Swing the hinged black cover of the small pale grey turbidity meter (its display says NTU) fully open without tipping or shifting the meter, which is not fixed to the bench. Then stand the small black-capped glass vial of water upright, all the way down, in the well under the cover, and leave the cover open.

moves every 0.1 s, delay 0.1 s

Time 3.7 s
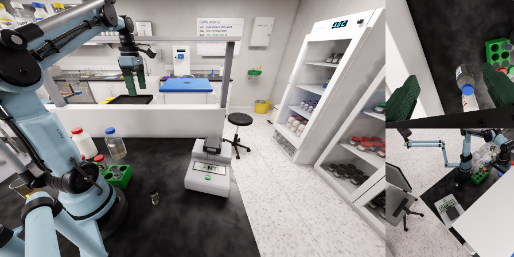C532 R445540390500600500495500400094

hold
R501501499500503500500
R504502497501507500500
R508503495502516499500
R513505492502526499489
R517507489503534499500
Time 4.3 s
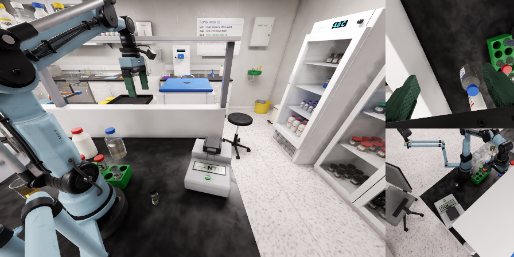C532 R448541388501600502473502404094

R520508487504538499479
R521508487505540499500
R521508487505541499471
R521508487505540500500
R521509487505541501490
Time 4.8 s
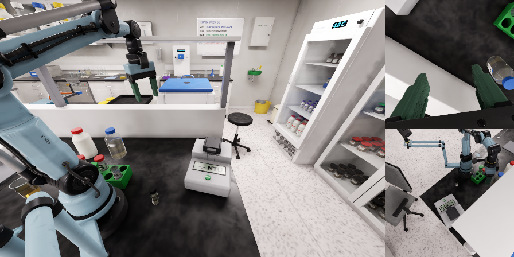C532 R458545381506599508418510444064

R521509487506541501500
R521508486506541501491
R521508486507540502500
R520508487507540503490
R520508487508540503500
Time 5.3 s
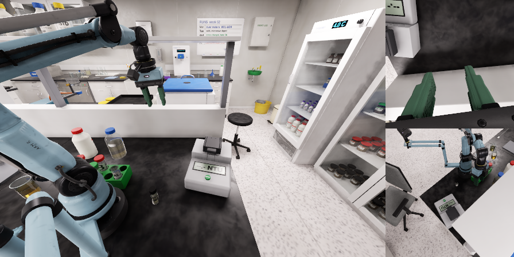C532 R469550374510598514401508514036

R520508487508540503491
R521508487508540504500
R521508487508540505491
R521508487509540505500
R520508487509539505492
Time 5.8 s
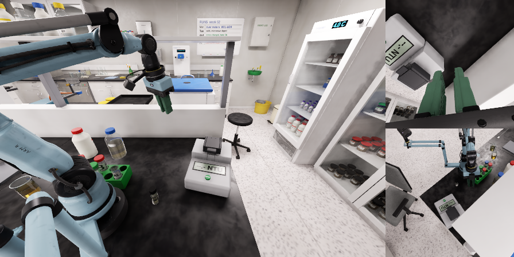C532 R480554367515597520435495576018

R520508487510539506500
R521508486510539507491
R521508487510538507500
R521509487511539507500
R520508487511539508500
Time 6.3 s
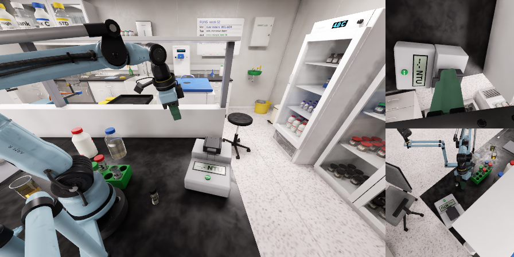C532 R490558361519595526499474597000

R521508486512539508500
R520509487512538509500
R521510487512538509500
R520510489512537510500
R520511489512537510500
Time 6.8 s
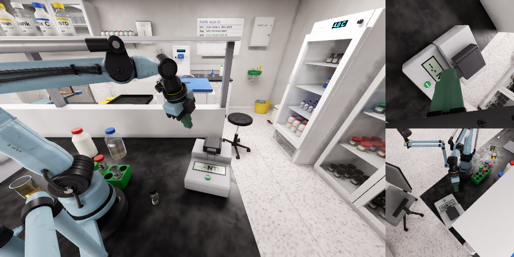C532 R502564354524592532568461562000

R519513490513537510500
R519515490514537511500
R518516491514537512500
R518517493514536512500
R517518494514536512500
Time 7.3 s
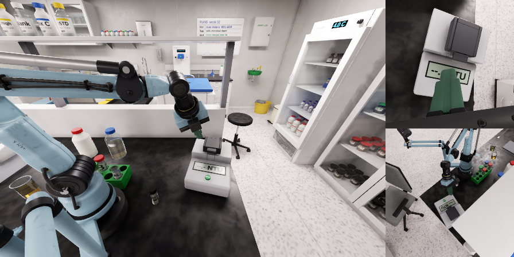C532 R511572349528588538596471497000

R516519495514536513500
R514519497514534513500
R512519498514532512500
R509515499512525510500
R506510499508517507500
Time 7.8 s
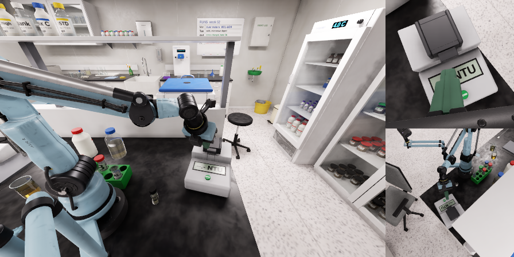C532 R517580348531585542584496446000

R503505499504509503500
hold
R500501500
hold
hold
R501506501
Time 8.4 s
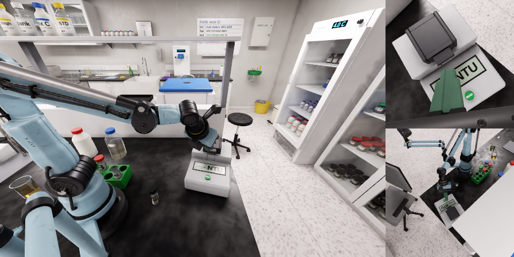C532 R518582348532585542579500439000

R502514502
R504524503
R505531503
R505532503
R504529504
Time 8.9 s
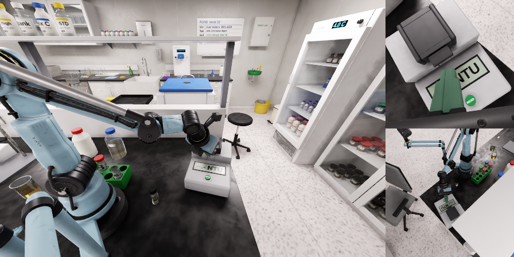C532 R520593349532585542580500439000

R504523505
R504515507
R503506509
R502499510
R502492508
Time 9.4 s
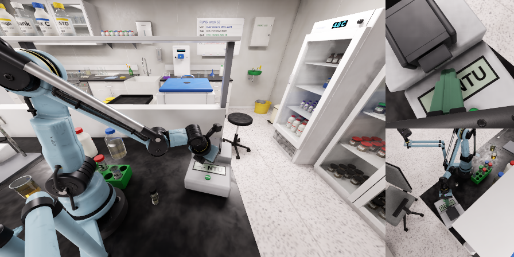C532 R522601352532585542580500439000

R501488506
R501485505
R501484506
R502480510
R503477514500500501500
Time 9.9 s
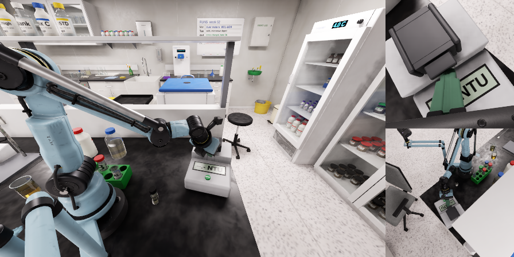C532 R522594355532585542580500439000

R504476519499500501500
R505477522498500502500
R506480524496500503500
R506483524495500504500
R506486524494500504500
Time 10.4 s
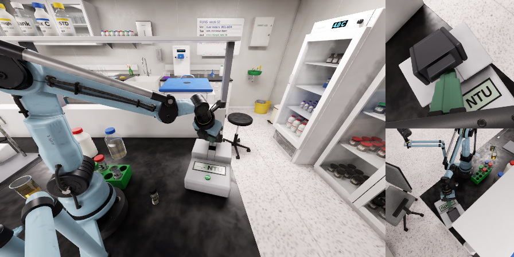C532 R525583366529588538580500439000

R506488523494500504500
R505491520495500504500
R504494517496500503500
R503496514497500502500
R503497513497500502500
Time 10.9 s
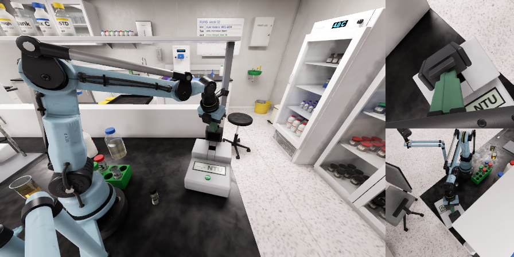C532 R527578376523593530579500439000

R503497512497500503500
R503498512497500502500
R502499512498500502500
R502500510498500502500
R502500506
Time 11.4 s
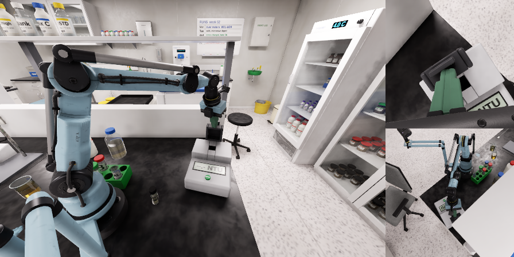C532 R529577382519595525579500439000

hold
hold
hold
R498499494
R496497487500499500500
R489496477501497500500
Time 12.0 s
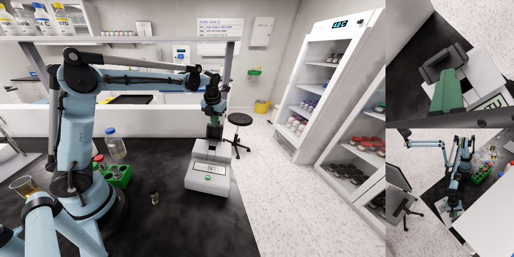C532 R528576382518595524580500439000

R481496469501494499510
R472499463502491499509
R467502462502490500524
R464505462502489500500
R462507463501489500540
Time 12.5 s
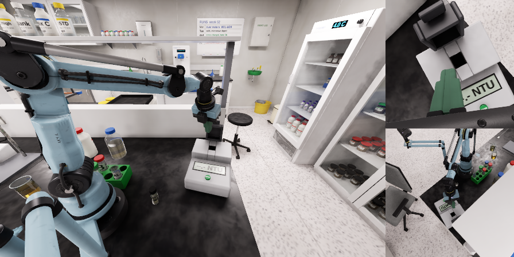C532 R516576365516594530587501450000

R461508464501490499536
R460508464501490500540
R460508464502489500528
R461508464502489500500
R461508464501490500500
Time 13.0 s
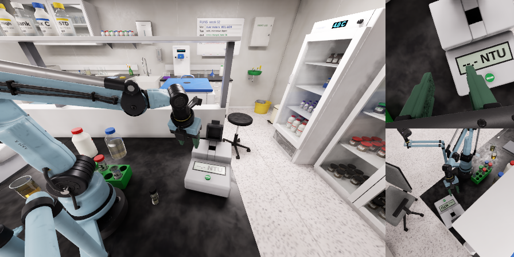C532 R496580346511593535595501468055

R461510464501490500500
R462513464501489500500
R463516465501489500500
R467519469501490500500
R473521473501492500500
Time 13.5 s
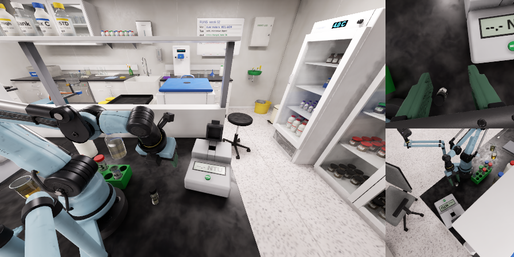C532 R476586328506592540599500486055

R481518481501495500500
R488512488
R495506494
hold
hold
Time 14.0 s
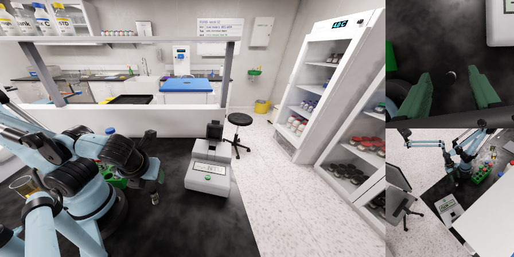C532 R469593321504591541600500491055

hold
R498504499499500500497
R497510498499500500494
R496519497500500500500
R496524497
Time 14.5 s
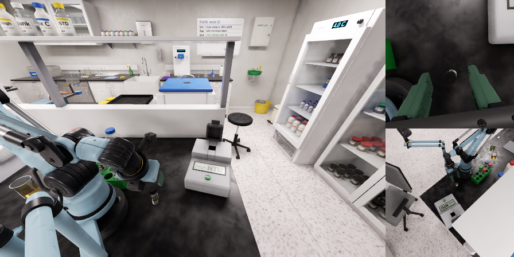C532 R468597321503591541600500492049

R497524498
R498520499
R499515500
R500511500
R501506500
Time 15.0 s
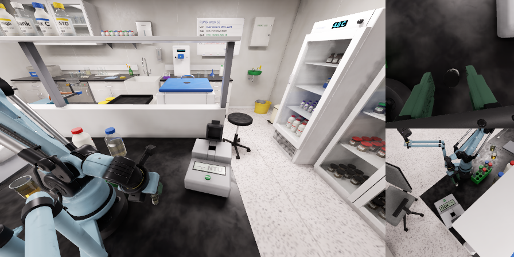C532 R467607320503591541600500492049

hold
hold
R500500500500500500494
hold
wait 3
R500500500500500500494
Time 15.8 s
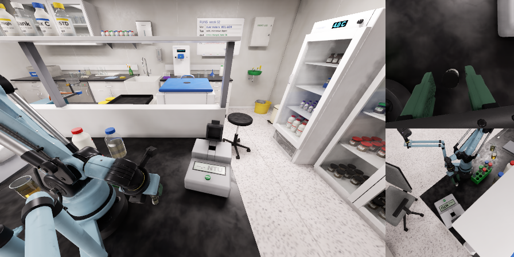C532 R467607320503591541600500492043

hold
R500500500500500500494
hold
R500500500500500500494
hold
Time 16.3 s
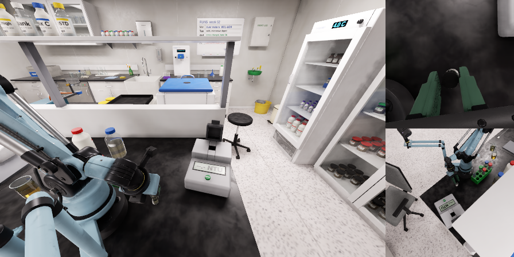C532 R467607320503591541600500492025

R500500500500500500494
hold
hold
hold
R500500500500500500494
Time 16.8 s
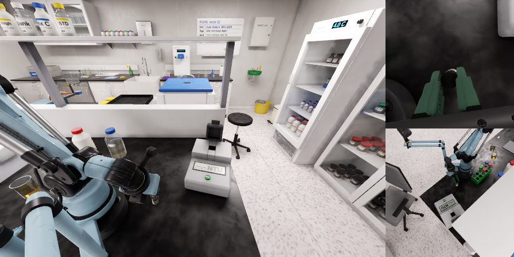C532 R467607320503591541600500492023

hold
hold
R501493500
R502485501
R504472503500502500500
R506460506500505500500
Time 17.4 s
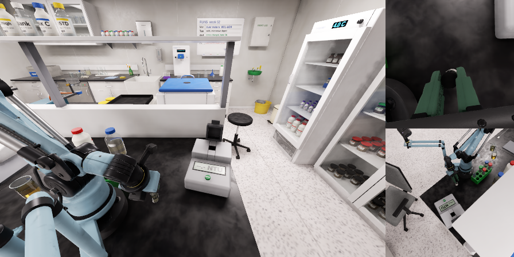C532 R468601321504591541600500491023

R512453511500508500500
R519452516500511500500
R528459524501512500500
R536469531501512500500
R542482535501512499500
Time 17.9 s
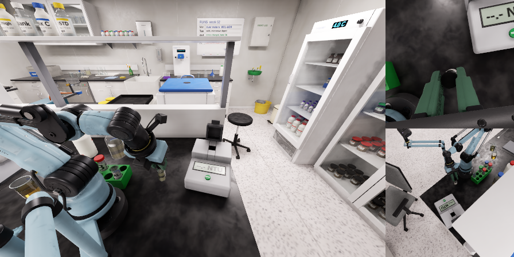C532 R479580330510592539596501473023

R544492537501512499500
R545498538501512499500
R546500539500512500500
R546501539500513500500
R546501538500513499500
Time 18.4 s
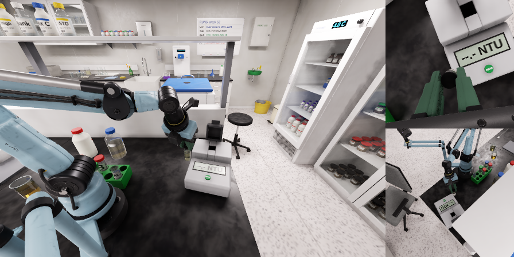C532 R502578349518592535588501453023

R543502535501511499500
R540502533501510499500
R531502525500508500500
R519501516500505500500
R510501508
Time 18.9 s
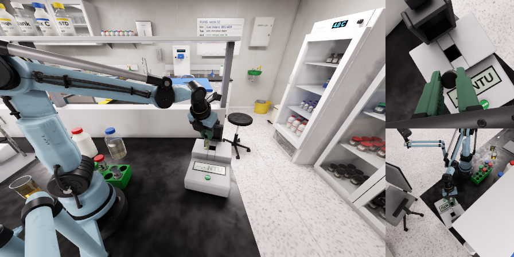C532 R519578364524592532580500440023

R504501503500501499500
hold
hold
hold
R503500503
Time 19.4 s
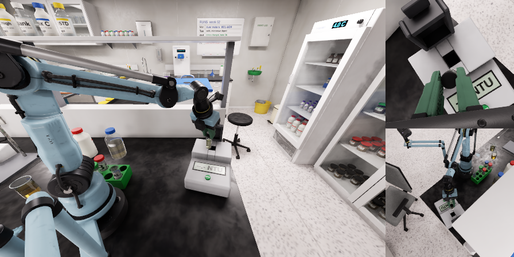C532 R520579365525591532580500440023

R507500508
R511501512
R512503513
R510505512
R507507509
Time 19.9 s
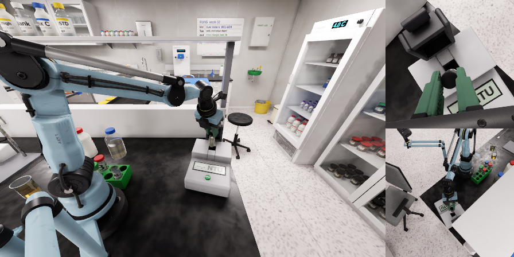C532 R525580370525591532580500440023

R504509504
R502511501
R500512500
R500512500
R500514500
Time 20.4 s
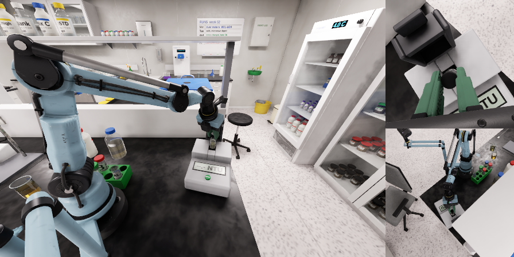C532 R526585371525591532580500440023

R500517500
R500519500
R500520500
R500519500
R500516500
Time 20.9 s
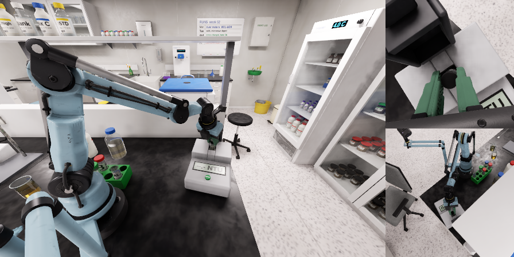C532 R526595371525591532580500440023

R500512500
R500508500
hold
R500501500
R500501500
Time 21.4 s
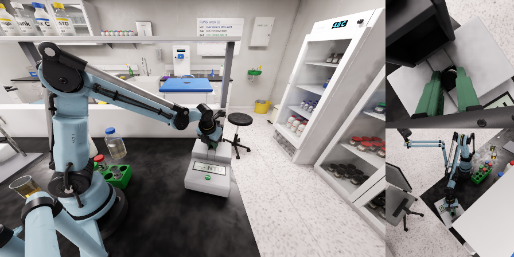C532 R526599371525591532580500440023

hold
hold
R500501500500500500519
hold
hold
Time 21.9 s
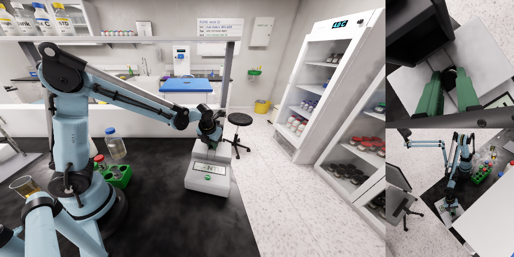C532 R526599371525591532580500440023

hold
hold
hold
hold
hold
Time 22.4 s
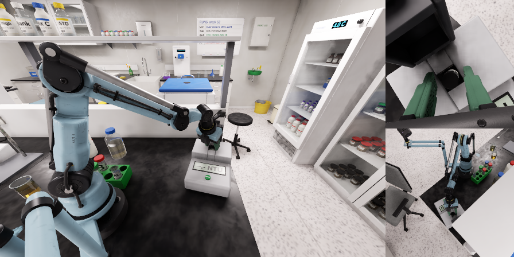C532 R526599371525591532580500440042

R499498499
R498493498
R497485495
R495476493
R492467490500500500513
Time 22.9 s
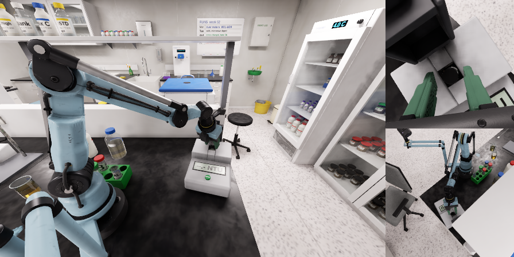C532 R525593369525591532580500439042

R491460488
R491458488500500500524
R492462489
R493470491
R496480494
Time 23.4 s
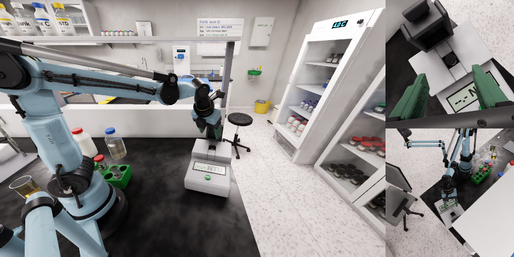C532 R520573363525591532580500439066

R498489497
hold
hold
R500500500
hold
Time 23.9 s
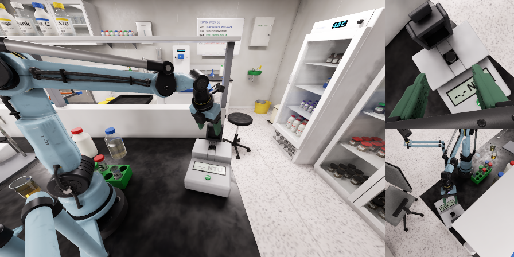C532 R520571363525591532580500439066

hold
hold
hold
hold
hold
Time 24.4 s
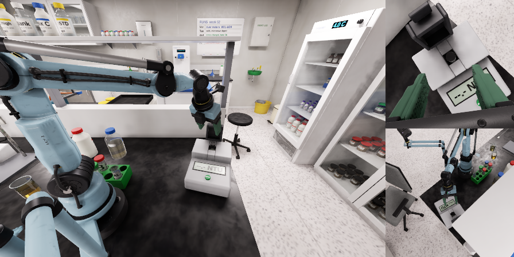C532 R520571363525591532580500439066

done
